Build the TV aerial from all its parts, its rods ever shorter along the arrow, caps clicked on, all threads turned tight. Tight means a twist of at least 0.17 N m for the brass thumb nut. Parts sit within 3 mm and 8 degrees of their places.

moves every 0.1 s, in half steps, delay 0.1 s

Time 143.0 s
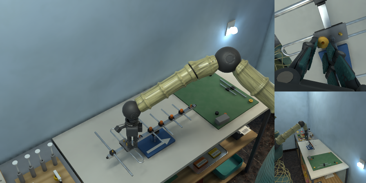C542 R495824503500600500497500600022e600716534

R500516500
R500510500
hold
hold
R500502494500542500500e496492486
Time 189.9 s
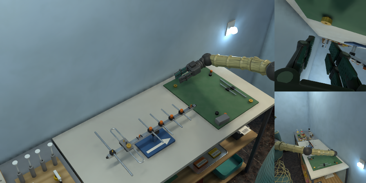C542 R568840656417532454550508414037e697783601

R494492498544484500500
R493496496544482500500
R493496496544482500500
R493500496542480500500
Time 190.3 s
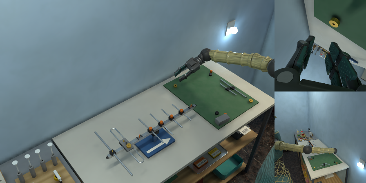C542 R567839655422545456560534428037e696778601

R492500498542478500500
R492502498542476498500
R492500498540476497500
R493500496538476497500
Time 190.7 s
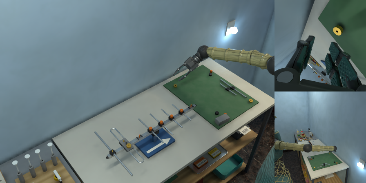C542 R565840655430559461571554454037e693773601

R493500496538474497500
R494502498538472497500
R494502498537470496500e484490499
R494504498535470496500
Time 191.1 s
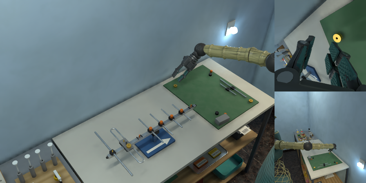C542 R564840655438571466578561487037e690769601

R494504498535468496500
R492502498533466495500
R493500496531466492500
R495502496531466492500
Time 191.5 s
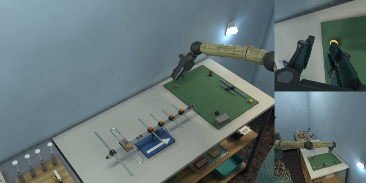C542 R562841655449581471579557523037e685766600

R494504498529464492500
R494504498528464491500
R492502498528464491500
R493502496526462491500
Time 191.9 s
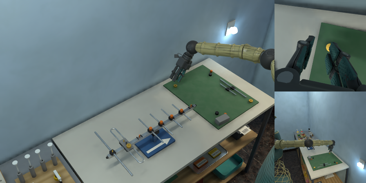C542 R561842654461589478571544555037e679762599

R497502497524462488500e472494496
R494502498524460488500
R494504498522460488500
R494502498520460487500
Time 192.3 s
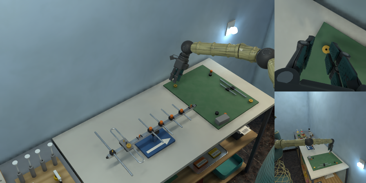C542 R560843654474595485552527581037e673760598

R493502496518460487500
R494502498517460486500
R494504498517458484500
R496504499515458484500e465498492
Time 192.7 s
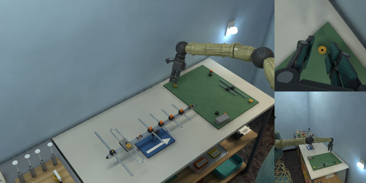C542 R559844654487599493526510596037e665758596

R495502496513462485500
R497502497508470488500
R497500497505478491500
R498500499504490495500
